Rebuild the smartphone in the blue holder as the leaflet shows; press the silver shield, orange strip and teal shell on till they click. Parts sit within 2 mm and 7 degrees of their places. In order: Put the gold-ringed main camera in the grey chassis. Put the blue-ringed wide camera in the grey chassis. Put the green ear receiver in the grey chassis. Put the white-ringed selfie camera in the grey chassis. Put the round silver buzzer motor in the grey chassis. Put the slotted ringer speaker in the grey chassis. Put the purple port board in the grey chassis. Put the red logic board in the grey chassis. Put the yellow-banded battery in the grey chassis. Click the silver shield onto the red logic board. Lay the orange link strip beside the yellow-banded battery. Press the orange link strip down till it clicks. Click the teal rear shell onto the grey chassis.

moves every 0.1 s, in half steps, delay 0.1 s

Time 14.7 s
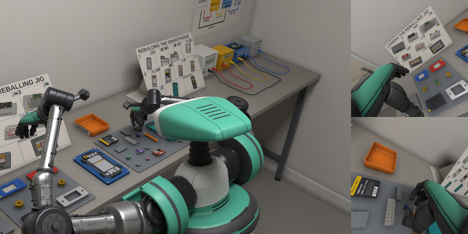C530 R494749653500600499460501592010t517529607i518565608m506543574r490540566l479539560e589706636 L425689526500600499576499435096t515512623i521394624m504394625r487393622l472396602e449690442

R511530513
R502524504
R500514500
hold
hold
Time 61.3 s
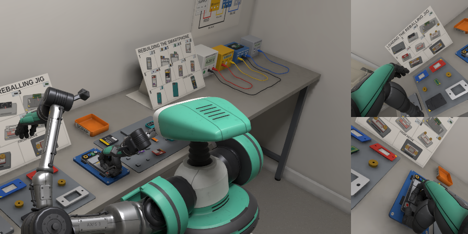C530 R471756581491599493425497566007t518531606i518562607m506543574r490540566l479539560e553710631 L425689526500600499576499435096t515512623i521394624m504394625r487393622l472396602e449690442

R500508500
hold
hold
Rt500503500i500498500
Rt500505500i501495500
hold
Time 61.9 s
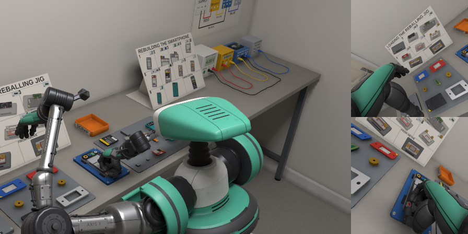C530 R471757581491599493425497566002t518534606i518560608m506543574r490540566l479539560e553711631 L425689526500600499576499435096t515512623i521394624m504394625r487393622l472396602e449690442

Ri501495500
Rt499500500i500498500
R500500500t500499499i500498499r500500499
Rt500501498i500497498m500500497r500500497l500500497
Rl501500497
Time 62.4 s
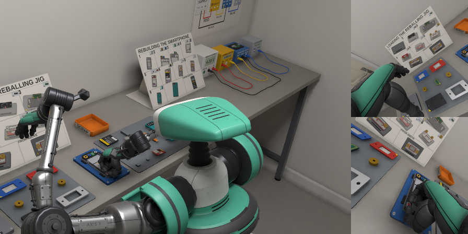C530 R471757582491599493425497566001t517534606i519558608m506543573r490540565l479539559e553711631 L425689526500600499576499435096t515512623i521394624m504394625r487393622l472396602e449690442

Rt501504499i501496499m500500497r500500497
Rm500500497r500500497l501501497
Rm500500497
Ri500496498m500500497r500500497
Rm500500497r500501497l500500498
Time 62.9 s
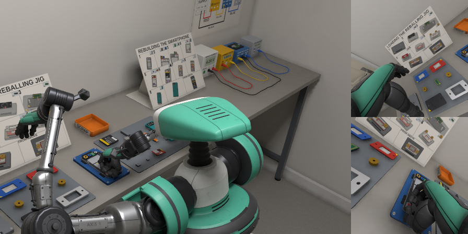C530 R471757581490599493425497566001t518534606i519557608m506544568r490540561l479540555e553711631 L425689526500600499576499435096t515512623i521394624m504394625r487393622l472396602e449690442

R500498500
R500496500m500500497l500501498
R500492500
R500488500m500501498r499501499l500501499
R500486500
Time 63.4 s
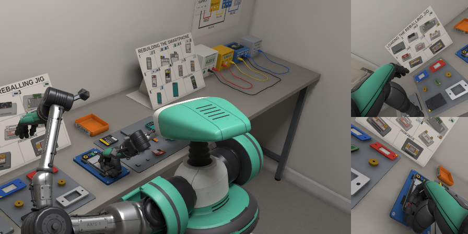C530 R471756582490599493425497566001t518534607i518557608m506544565r490541558l479541552e553710631 L425689526500600499576499435096t515512623i521394624m504394625r487393622l472396602e449690442

R500488498
R500492498
hold
hold
hold
R502500502494500497500
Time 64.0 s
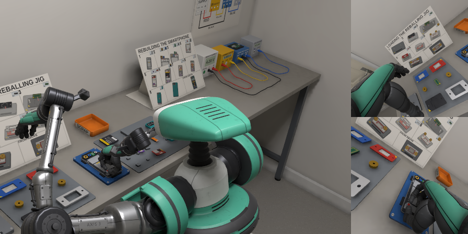C530 R471754581490599493425497566001t518534607i518557608m506545564r490542558l478541552e553709631 L425689526500600499576499435096t515512623i521394624m504394625r487393622l472396602e449690442

R502500502488500495500
R500500502483498490500e510500505
R498502502479498488500
R498508502481500490500
R500512502489500493500
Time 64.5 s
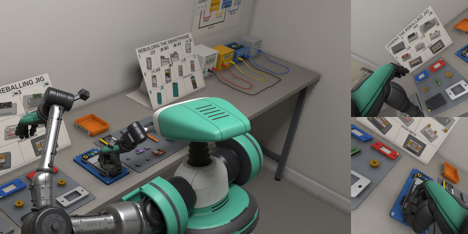C530 R471755581498598479425513565001t518534607i518557608m506545564r490542558l478541552e555711632 L425689526500600499576499435096t515512623i521394624m504394625r487393622l472396602e449691442

R502512502
R502508500
R500504500
R500502502
R500500504
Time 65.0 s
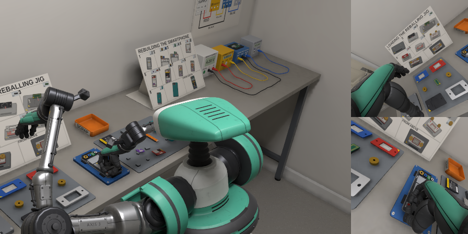C530 R471757582500597477425515564002t518534607i518557608m506545564r490542558l478541552e555712632 L425689526500600499576499435096t515512623i521394624m504394625r487393622l472396602e449691442

R502500504
hold
R500500500t500503498i501497498
Rt500501500i500499500
Rt500499500i500501500
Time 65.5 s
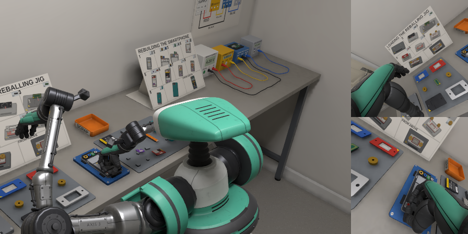C530 R471757582500597477425515564002t518534607i519557608m506545564r490542558l478541552e556712632 L425689526500600499576499435096t515512623i521394624m504394625r487393622l472396602e449691442

Rt500498500i500502500
Rt500497500i500503500
Rt500497500i499503500
Rt500499500
hold
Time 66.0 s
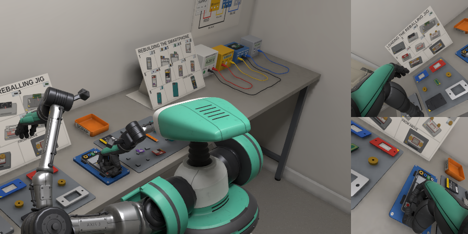C530 R471757582500597477425515564006t518532606i518561608m506545564r490542558l478541552e556712632 L425689526500600499576499435096t515512623i521394624m504394625r487393622l472396602e449691442

Ri500502500
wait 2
R500492500
R502480500
R502460500500496500500m500499503r500500502l500499502
R504446504500488500500m500500506r500499504
R509454513502472500500m500499507l500498505e527478508
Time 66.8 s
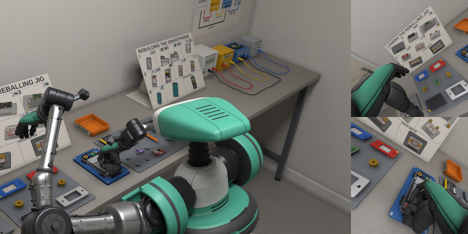C530 R471750583501597477423515561006t518532606i518562608m506544567r490541559l478540554e556709632 L425689526500600499576499435096t515512623i521394624m504394625r487393622l472396602e449691442

R514472521502456500500t500497500i500503500m500500506
R517486530502442502500t499492500i499508500m500500504r500500502l501499504
R519496534502434502500m500500503r500500502l501500502
R519498534504432504500l501500502
R519500532503432506500r500500502
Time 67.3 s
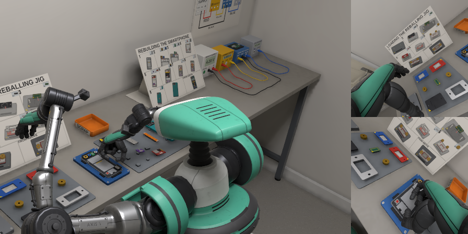C530 R475746589509598481403513521017t517525606i517569608m506544574r490541563l479539558e569710636 L425689526500600499576499435096t515512623i521394624m504394625r487393622l472396602e449690442

R521500532503430506500r500500502
R521500534503430506500e530508505
R521500534503432506500r500500502
R521500534501432508500
R521498532501430508500
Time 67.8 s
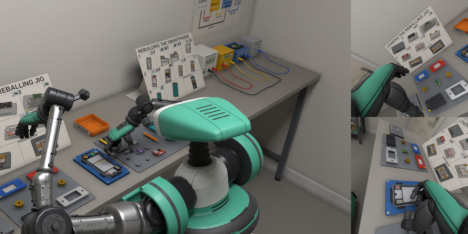C530 R481746599512599491411506455018t517524606i517570608m506543574r490541566l479539559e575713636 L425689526500600499576499435096t515512623i521394624m504394625r487393622l472396602e449691442

R523500532501430508500
R521500532501430510500
R521500534499432510500
R521500534499432508500e476502496
R523500534499432508500e472498496
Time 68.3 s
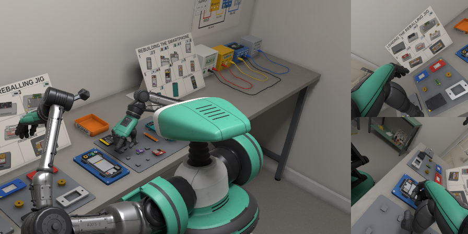C530 R486746607507600496449500414018t517524606i517570608m506543574r490541566l479539559e572717636 L425689526500600499576499435096t515512623i521394624m504394625r487393622l472396602e449690442

R523498532499430510500e470500495
R523500532499430510500e468502495
R521500534497432510500e466500493
R521500534497432508500e466492493
R521500534497432508500e470476495
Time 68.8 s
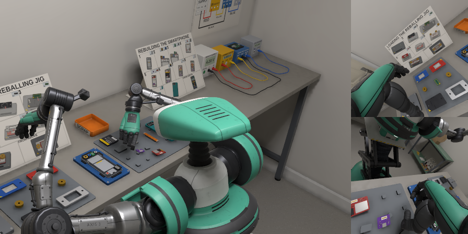C530 R492746616500600495510495401018t517524606i517570608m506543574r490541566l479539559e564716634 L425689526500600499576499435096t515512623i521394624m504394625r487393622l472396602e449690442

R521502534497432508500e476464498
R517506530499438508500e484450499
R516512525499450506500e492444497
R511522517500468502500e492458497
R505532508500484500500e496478498
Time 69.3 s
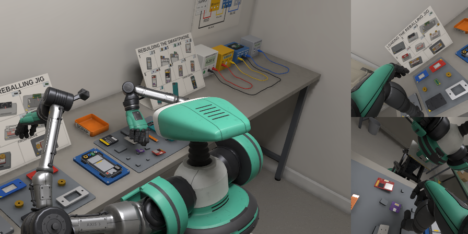C530 R497748624496600492560495420018t517524606i517570608m506543574r490541566l479539559e561705634 L425689526500600499576499435096t515512623i521394624m504394625r487393622l472396602e449690442

R502530502500494500500e498492500
R500516500e500494500
R500508500e498498500
Re498500500
hold
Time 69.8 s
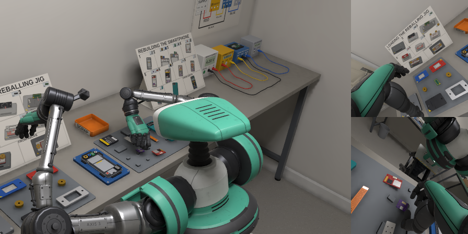C530 R497753625497600491563495423018t517524606i517570608m506543574r490541566l479539559e560704634 L425689526500600499576499435096t515512623i521394624m504394625r487393622l472396602e449690442

hold
hold
R500504498
R500510498
R500518498
R500520498
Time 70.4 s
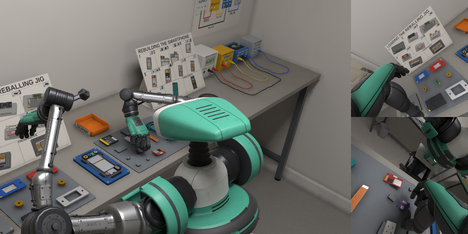C530 R497755624497600492563496423018t517524606i517570608m506543574r490541566l479539559e560705634 L425689526500600499576499435096t515512623i521394624m504394625r487393622l472396602e449690442

R500520498t500503500i500497500
R500514498t500505500i500495500
hold
Ri501495500
R500500500i501495500
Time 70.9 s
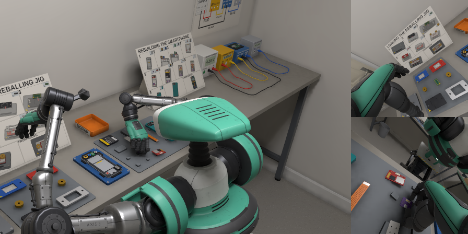C530 R497759624497600492563495423011t517529607i517565608m506543574r490541566l479539559e560706634 L425689526500600499576499435096t515512623i521394624m504394625r487393622l472396602e449690442

Rt501501500i501495500
Rt500499499i500499499
Rt500502498i500498498m500500498r500500498l500501498
Rm500500497r500500497l501500497
R500498500t500504499i500496499m500500497
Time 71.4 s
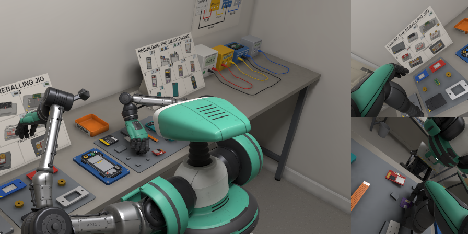C530 R497759624497600492563496423010t517529606i518563607m506543572r490541564l479539557e560706634 L425689526500600499576499435096t515512623i521394624m504394625r487393622l472396602e449690442

R500492500m500500497r500500497l501500498
R500480498m500500497r500500497l500500498
R500462498500504500500m500500497l500500498
R498446496500510500500m500500497r500500497l500500498e504476500
R495448490498522500500e512476501
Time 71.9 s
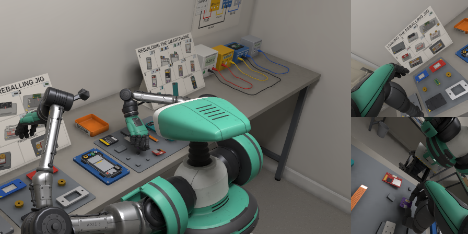C530 R496751624496600492560496420009t517529607i518563608m506544568r490540561l479539555e561703634 L425689526500600499576499435096t515512623i521394624m504394625r487393622l472396602e449690442

R491460483498538500500m500500497r500501497l500501498e522484504
R490478477498552498500e534496507
R488492475496562498500e541502510
R486500473496564498500e545506510
R484500473496566498500e549502508
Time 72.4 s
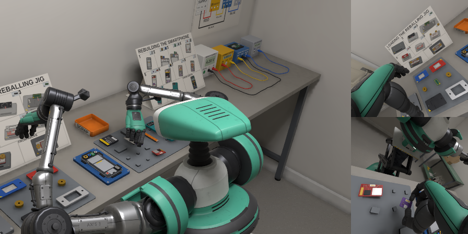C530 R493746618495600492518493402009t517529607i518563608m507544565r490541558l478540553e569702635 L425689526500600499576499435096t515512623i521394624m504394625r487393622l472396602e449690442

R484498473496566498500e552500507
R484498473496566498500e550500504
R486500473496564498500e550498502
R486500473496564496500e548494500
R484500473496566496500e540494499
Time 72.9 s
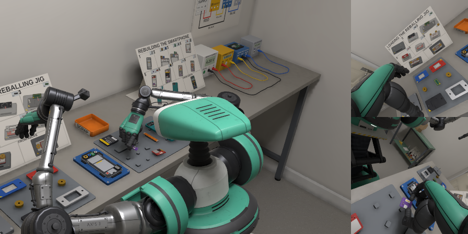C530 R489746611494600493459491409009t517529607i518563608m507544565r490541558l478540553e581701636 L425689526500600499576499435096t515512623i521394624m504394625r487393622l472396602e449690442

R482500472496566496500e540488497
R484500473494564495500
R486498473495564494500
R486500471495566494500
R482498472495566494500
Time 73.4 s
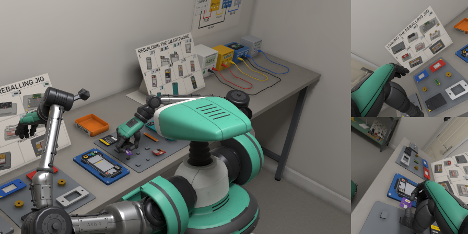C530 R484746602496600492411493454009t517529607i518563608m507544565r490541558l478540553e588697636 L425689526500600499576499435096t515512623i521394624m504394625r487393622l472396602e449690442

R482500472495566494500e494464495
R484500473493564491500e487458493
R484498473493564491500
R484498473493566491500
R484498473495566492500
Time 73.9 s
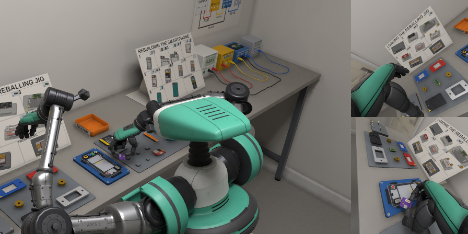C530 R480746595498599488401500511009t517529607i518563608m507544565r490541558l478540553e583688634 L425689526500600499576499435096t515512623i521394624m504394625r487393622l472396602e449690442

R484500473495566492500
R482500472493566491500e435462482
R484502475493562491500e434464478
R488510479495552494500e440474479
R491520483496540496500
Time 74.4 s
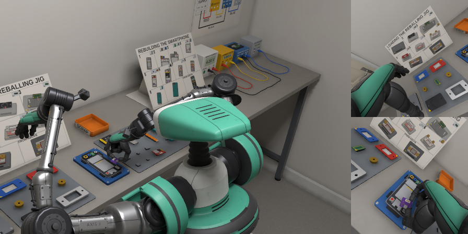C530 R476748589498599484420508560009t517529607i518563608m507544565r490541558l478540553e568679629 L425689526500600499576499435096t515512623i521394624m504394625r487393622l472396602e449690442

R495528492496522498500
R498532496498508498500
R500526500
R500516500
hold
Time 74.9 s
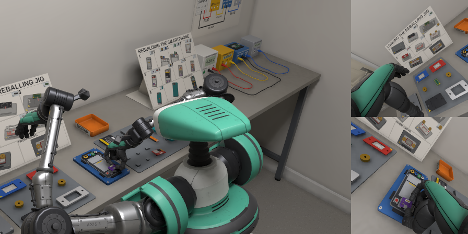C530 R476754588499599483425510565009t517529607i518563608m507544565r490541558l478540553e562681629 L425689526500600499576499435096t515512623i521394624m504394625r487393622l472396602e449690442

hold
hold
R500500500496502500500
R500500500490504497500
R500502500484508497500
R500504500480508494500
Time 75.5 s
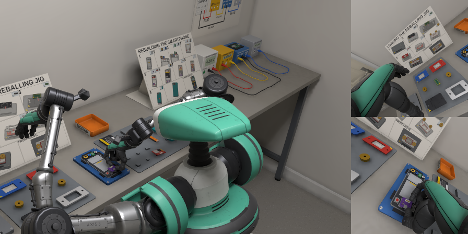C530 R476754588499598479426514566009t517529607i518563608m507544565r490541558l478540553e563682629 L425689526500600499576499435096t515512623i521394624m504394625r487393622l472396602e449690442

R500510500484506497500
R500512500492502497500
R500510500e498500500
R500508500e498494498
R502504502e502498500
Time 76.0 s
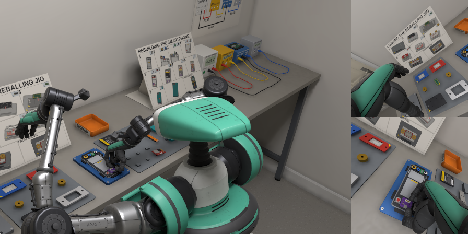C530 R476757587501595470429522567009t517529607i518562607m507544565r490541558l478540553e563683630 L425689526500600499576499435096t515512623i521394624m504394625r487393622l472396602e449690442

R502502504
hold
R500502504t500503497i500498500m500501499r500501499l500501499
hold
R500502500t500503498m500501500l500501500
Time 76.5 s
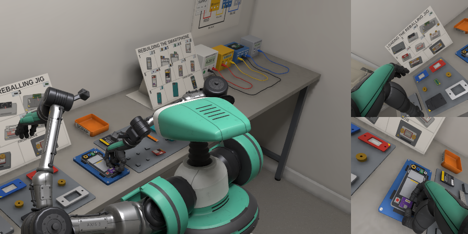C530 R476757588501595470429522567009t517529607i518562607m506544564r490542557l478541552e563684630 L425689526500600499576499435096t515512623i521394624m504394625r487393622l472396602e449690442

Rt500501499i500499500m500500501l500500501
Rt500499500i500500499m500499501r500499501l500499501
R502502500498500500500t500498500i500501500
Rt500497500i500502500
Rt500497500i500503501
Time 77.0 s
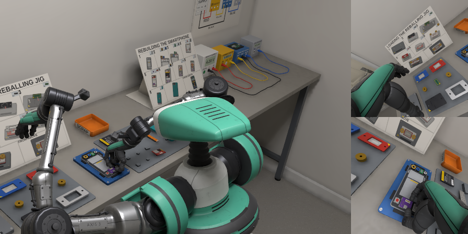C530 R476757588501595470429522567010t517528607i518563606m506544565r490541558l478540553e564684630 L425689526500600499576499435096t515512623i521394624m504394625r487393622l472396602e449690442

R500502500i499504501
Ri499504501
Ri499504501
R500502500i499504501
hold
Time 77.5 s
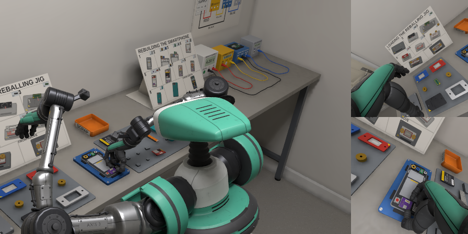C530 R476757588501595470429522567014t517525607i518565607m507544565r490541558l478540553e564684630 L425689526500600499576499435096t515512623i521394624m504394625r487393622l472396602e449690442

hold
hold
R500494500i499503501
R502482500
R504462504m500500501r500500501l501500501
R513452511502500502500t500501499i500499500m500500505r500500503l501499502
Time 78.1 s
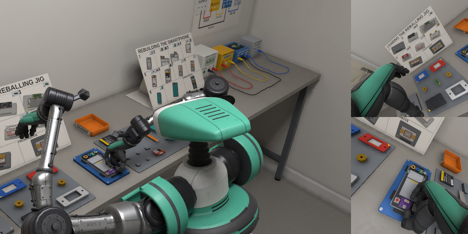C530 R476754588501595469429522567016t517525607i517569608m507544565r490541558l478540553e565683630 L425689526500600499576499435096t515512623i521394624m504394625r487393622l472396602e449691442

R532460527504500502500m500500506r500500504l501498503
R554478545506498505500t500497499i500502500m500500506r500500504l501498503e579504513
R571492562507498507500t499493500i499507500m500500504r500501503e603516513
R578496571507498507500m500500503r500500502l500500502e618528508
R582500573507498507500r500500502
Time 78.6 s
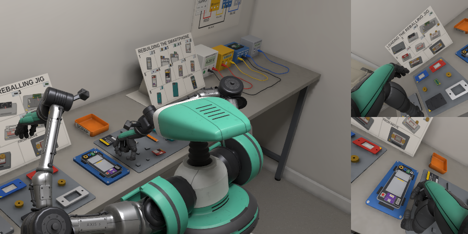C530 R488747599497596474428516567021t517521606i517572608m506543573r490541563l479538557e588685633 L425689526500600499576499435096t515512623i521394624m504394625r487393622l472396602e449690442

R582500573509498507500i500501500
R582498571509498507500r500500502l500500501
R582500571509498507500r500499501l500500501
R578504569507498507500r500499501
R571510560508500505500l500501501
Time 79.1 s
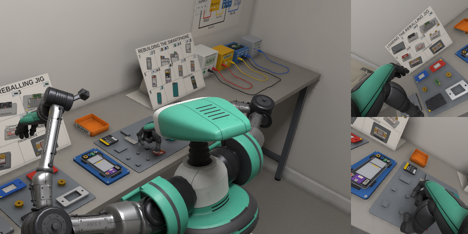C530 R510747619490598481425505566025t516519607i516575608m506543574r490541566l478538558e620704626 L425689526500600499576499435096t515512623i521394624m504394625r487393622l472396602e449690442

R549518542506500503500
R526528524
R509526511502500500500
R502516504
hold
